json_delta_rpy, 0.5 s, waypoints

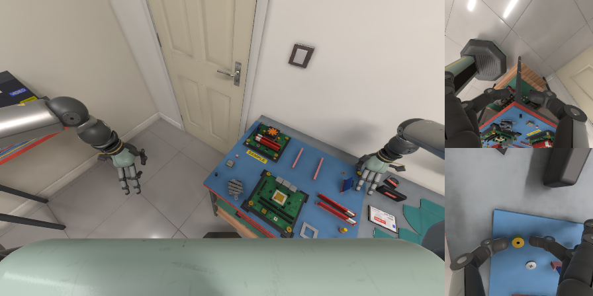R 453 -680 13, -5 1 -100, -93 36 5, 31, tips 0 -25 129, 23 102 129, 0 23 131, -23 100 132. L 419 331 136, -1 -18 -98, 100 1 -1, 27, tips 0 24 129, 23 -102 129, 0 -21 130, -23 -102 129. Base. Head 0 54. Camera 128 -1 691, 58 0 -81, 0 -100 0

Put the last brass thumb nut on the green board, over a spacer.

{"right": {"position": {"x": -0.3, "y": -0.3, "z": 0.3}, "rotation": {"roll": 0.3, "pitch": -0.8, "yaw": 0.0}, "grip": 0.16, "thumb": {"thumb_x": 0.0, "thumb_y": 5.0, "thumb_z": 0.0}, "index": {"index_x": 0.0, "index_y": -0.2, "index_z": 0.3}, "middle": {"middle_x": 0.0, "middle_y": -5.0, "middle_z": 0.0}, "ring": {"ring_x": 0.0, "ring_y": 3.6, "ring_z": -3.5}}, "left": {"position": {"x": 0.0, "y": 0.6, "z": -0.2}, "rotation": {"roll": -0.1, "pitch": 0.0, "yaw": 0.0}, "thumb": {"thumb_x": 0.0, "thumb_y": 0.1, "thumb_z": 0.1}, "index": {"index_x": 0.0, "index_y": 0.0, "index_z": -0.1}, "middle": {"middle_x": 0.0, "middle_y": 0.1, "middle_z": 0.1}, "ring": {"ring_x": 0.0, "ring_y": 0.1, "ring_z": 0.1}}, "base": {"forward": 0.0, "left": 0.1, "turn_left": 0.0}}
